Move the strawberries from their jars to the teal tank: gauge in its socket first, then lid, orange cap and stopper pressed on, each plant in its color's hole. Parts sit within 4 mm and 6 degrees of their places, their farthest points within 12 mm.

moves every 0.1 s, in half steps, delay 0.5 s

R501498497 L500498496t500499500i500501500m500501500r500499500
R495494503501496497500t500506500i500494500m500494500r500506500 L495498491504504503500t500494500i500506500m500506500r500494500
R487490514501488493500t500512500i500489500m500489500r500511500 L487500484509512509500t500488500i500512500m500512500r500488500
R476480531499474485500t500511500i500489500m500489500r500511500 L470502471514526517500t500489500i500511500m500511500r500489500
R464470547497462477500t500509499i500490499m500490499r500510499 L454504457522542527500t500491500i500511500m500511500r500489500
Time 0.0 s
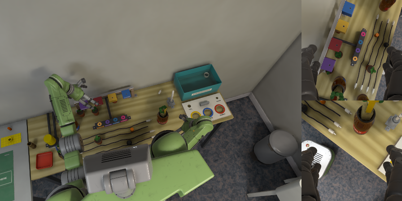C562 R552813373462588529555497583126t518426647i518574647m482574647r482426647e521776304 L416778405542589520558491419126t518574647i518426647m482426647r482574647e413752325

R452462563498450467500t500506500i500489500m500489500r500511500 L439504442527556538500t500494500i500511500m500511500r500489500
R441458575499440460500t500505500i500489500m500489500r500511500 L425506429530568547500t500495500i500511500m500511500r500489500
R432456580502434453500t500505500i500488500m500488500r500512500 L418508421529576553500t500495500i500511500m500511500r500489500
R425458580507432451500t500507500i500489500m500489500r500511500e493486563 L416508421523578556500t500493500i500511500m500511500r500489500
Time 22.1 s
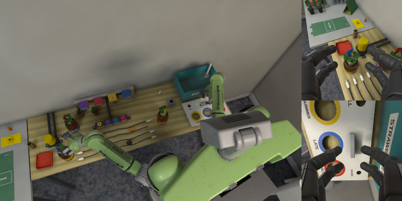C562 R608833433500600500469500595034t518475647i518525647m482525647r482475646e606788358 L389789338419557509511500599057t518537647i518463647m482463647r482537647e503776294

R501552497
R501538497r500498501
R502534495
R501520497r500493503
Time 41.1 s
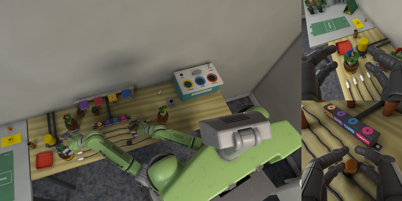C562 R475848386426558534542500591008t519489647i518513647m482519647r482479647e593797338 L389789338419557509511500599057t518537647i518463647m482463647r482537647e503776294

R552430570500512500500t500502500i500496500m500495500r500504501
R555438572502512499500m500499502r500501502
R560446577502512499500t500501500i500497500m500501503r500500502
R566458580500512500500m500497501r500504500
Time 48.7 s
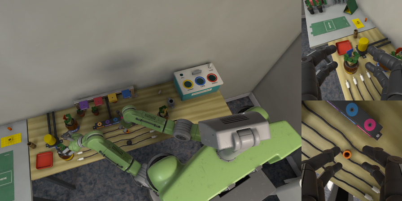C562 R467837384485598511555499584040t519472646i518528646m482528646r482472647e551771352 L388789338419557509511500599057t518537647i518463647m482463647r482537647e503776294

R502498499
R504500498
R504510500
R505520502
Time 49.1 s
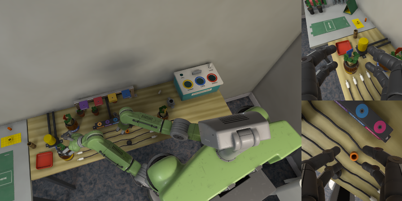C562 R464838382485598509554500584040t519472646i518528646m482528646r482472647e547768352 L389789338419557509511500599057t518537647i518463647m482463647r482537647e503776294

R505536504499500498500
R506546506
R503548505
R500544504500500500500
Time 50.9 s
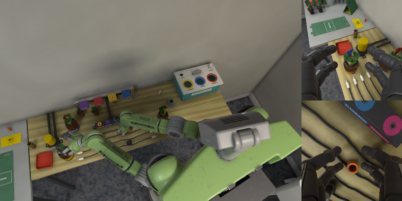C562 R464853383487599509554500584035t519475646i518525646m482525646r482476647e542767354 L389789338419557509511500599057t518537647i518463647m482463647r482537647e503776294

Rt500504500i500496500m500501500r500501500
R504490500t500504500i500495500
R505480502t500504500m500500499
R512468514502500504500t500504500i500495500
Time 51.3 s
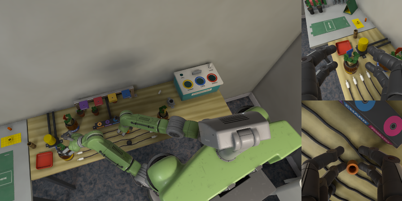C562 R464854383487599509554500584024t519480646i518520646m482520646r482482647e541766354 L389789338419557509511500599057t518537647i518463647m482463647r482537647e503776294

R522460527503500510500t500504500i500495500m500499500
R537454546506498515500t500504500i500495500
R549452565511498519500t500504500i500495500
R557456580514498522500t500504500i500495500
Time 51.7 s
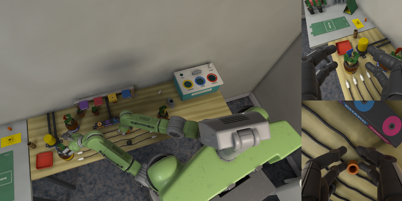C562 R464853383487599509554500584014t519485646i518515646m482521647r482483647e542766354 L389789338419557509511500599057t518537647i518463647m482463647r482537647e503776294

R561462587513498525500t500504501i500496500
R563464591514498526500t500504501i500497500
R564466593514498526500t500502499i500495498m500494499r500506498
R568468591516498525500t500503497i500493496m500493497r500508497
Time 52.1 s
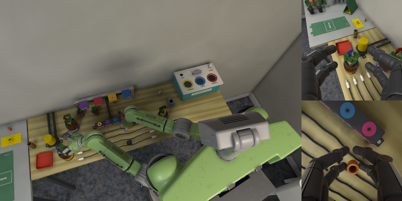C562 R468844391479597512553501585003t519490646i518509647m482521647r482483647e551772354 L389789338419557509511500599057t518537647i518463647m482463647r482537647e503776294

R573470588516498525500t500502498i500495497m500494498r500506498
R581472581516498525500
R586472574514498526500t500502499m500495499
R593476566515498528500
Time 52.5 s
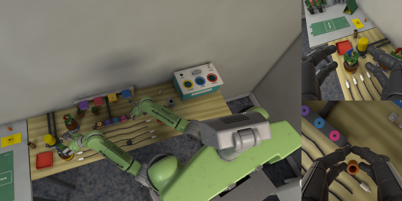C562 R482835412459589522551502586000t519493647i518507647m482520647r482483647e572782355 L389789338419557509511500599057t518537647i518463647m482463647r482537647e503776294

R598478558515498528500
R604480548516498525500
R607480542516498525500
R611482533514498526500
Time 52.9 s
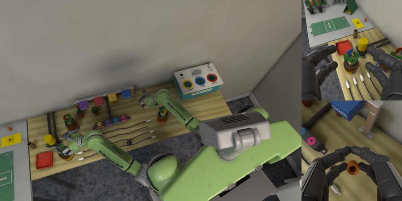C562 R496830427446579529549502587000t519493646i518505646m482520646r482484647e582786355 L389789338419557509511500599057t518537647i518463647m482463647r482537647e503776294

R612480526513498525500
R612478517513498525500
R612476510513498525500
R614476500512498523500
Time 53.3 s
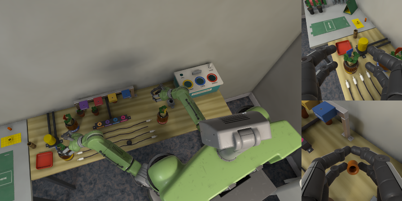C562 R516824439431563536547502588000t519492646i518505646m482520647r482484647e595790350 L389789338419557509511500599057t518537647i518463647m482463647r482537647e503776294

R611476490513496520500
R610482481513496520500
R608490473511498519500
R605506468507498517500
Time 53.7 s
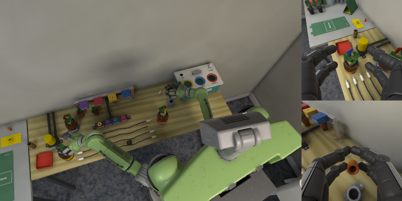C562 R539819444420545540546502589000t519492646i518505646m482520647r482484647e603793344 L389789338419557509511500599057t518537647i518463647m482463647r482537647e503776294

R604522466504498511500
R600538466504498507500
R595554469
R589566472
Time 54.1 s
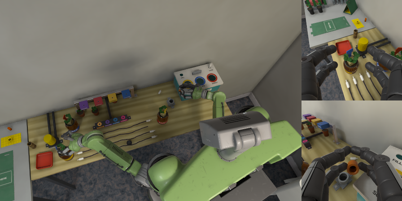C562 R563814442414529542544500590000t519492646i518505646m482520647r482484647e606794339 L389789338419557509511500599057t518537647i518463647m482463647r482537647e503776294

R586574474
R580580475
R572582477
R558578482
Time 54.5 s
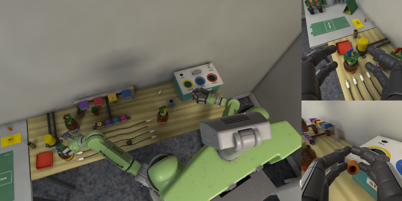C562 R584819435412520543544499590000t519492646i518505646m482520647r482484647e607795338 L389789338419557509511500599057t518537647i518463647m482463647r482537647e503776294

R545572487
R527558490
R514542492
R504526495
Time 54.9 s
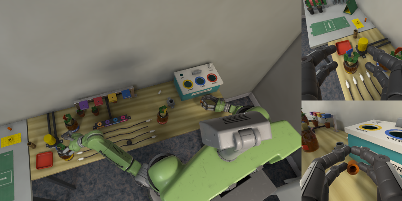C562 R602835429412519543544499590000t519492646i518505646m482520647r482484647e613796344 L389789338419557509511500599057t518537647i518463647m482463647r482537647e503776294

R501514497
hold
hold
hold
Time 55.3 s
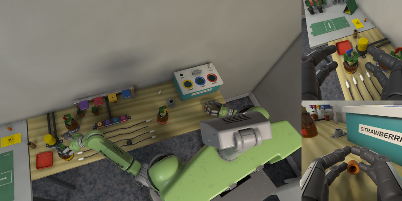C562 R610848427411519542543500590000t519492646i518505646m482520647r482484647e621796351 L389789338419557509511500599057t518537647i518463647m482463647r482537647e503776294

hold
hold
hold
hold
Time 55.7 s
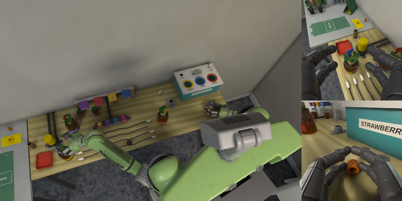C562 R610851427412520542543500590000t519492646i518505646m482520647r482484646e623796353 L389789338419557509511500599057t518537647i518463647m482463647r482537647e503776294

hold
hold
hold
hold
hold
hold
hold
hold
hold
hold
hold
hold
hold
hold
hold
hold
hold
hold
hold
hold
hold
hold
hold
hold
Rt500501498
Rt500501498
Rt500502499
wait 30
Rt500502500i500498499
Rt500496500i500505500m500498499r500501499
Rt500487501i500515501m500503500r500494500
Rt500483501i500520501m500506500r500491500
Rt500487500m500506500r500491500
Rm500504500
Rm500501500r500498500
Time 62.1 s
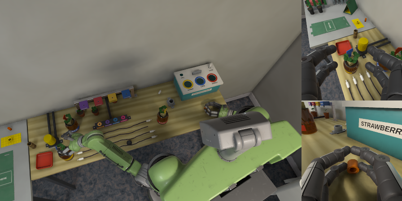C562 R610851427412520542543500590000t519492646i518505646m482520647r482484647e623796353 L389789338419557509511500599057t518537647i518463647m482463647r482537647e503776294

hold
hold
hold
R500498500498500496500
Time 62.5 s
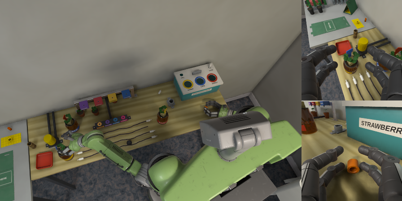C562 R610851427412520542543500590031t519476647i518522647m482525647r482476647e623796353 L389789338419557509511500599057t518537647i518463647m482463647r482537647e503776294

R498498501493500488500
R496496502489500476500
R494496501485500467500
R492494502482500459500
